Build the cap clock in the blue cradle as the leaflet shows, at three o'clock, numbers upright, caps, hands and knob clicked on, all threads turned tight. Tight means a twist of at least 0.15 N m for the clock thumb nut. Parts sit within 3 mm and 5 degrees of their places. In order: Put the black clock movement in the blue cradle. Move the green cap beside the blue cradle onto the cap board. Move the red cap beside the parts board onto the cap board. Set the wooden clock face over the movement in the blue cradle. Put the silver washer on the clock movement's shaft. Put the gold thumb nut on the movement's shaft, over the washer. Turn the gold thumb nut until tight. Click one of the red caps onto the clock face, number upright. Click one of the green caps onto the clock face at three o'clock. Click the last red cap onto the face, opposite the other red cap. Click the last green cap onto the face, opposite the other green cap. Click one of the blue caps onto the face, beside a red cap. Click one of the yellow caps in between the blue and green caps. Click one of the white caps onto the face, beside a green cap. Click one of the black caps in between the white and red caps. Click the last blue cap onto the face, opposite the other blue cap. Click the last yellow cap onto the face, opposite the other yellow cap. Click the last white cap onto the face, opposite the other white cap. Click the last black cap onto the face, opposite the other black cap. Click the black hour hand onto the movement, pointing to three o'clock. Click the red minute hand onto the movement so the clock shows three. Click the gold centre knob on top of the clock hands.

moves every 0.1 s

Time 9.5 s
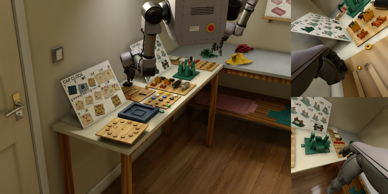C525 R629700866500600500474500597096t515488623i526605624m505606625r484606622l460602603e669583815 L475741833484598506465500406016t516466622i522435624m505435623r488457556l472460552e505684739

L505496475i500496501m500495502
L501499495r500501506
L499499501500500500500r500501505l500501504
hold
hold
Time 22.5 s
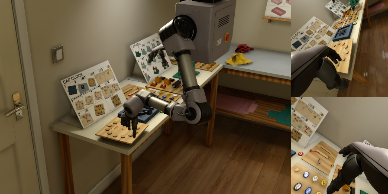C525 R519700805500600500415500552096t515488623i526605624m505606625r484606622l460602603e585583798 L488731637500600500525500403063t515492624i524414625m505414625r489460566l473462559e555669573

B465519565
B469518559
B473516552
B478513542
B483510533
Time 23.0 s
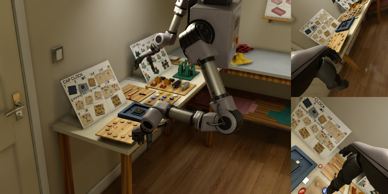C525 R501700778500600500406500535096t515488623i526605624m505606625r484606622l460602603e566583782 L503731607500600500543500410063t515492624i524414625m505414625r489460566l473462559e583669556

B488507524
B493504514
hold
hold
hold
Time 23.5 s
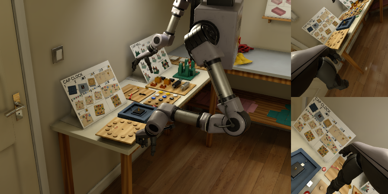C525 R498700773500600500405500531096t515488623i526605624m505606625r484606622l460602603e562583779 L506731602500600500546500411063t515492624i524414625m505414625r489460566l473462559e590669553

hold
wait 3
Rm500487500r500495501
Rm500461491r502472499l503485506
Rm500444468r505441477l510454501
Ri500499500m500454454r504442451l513438477
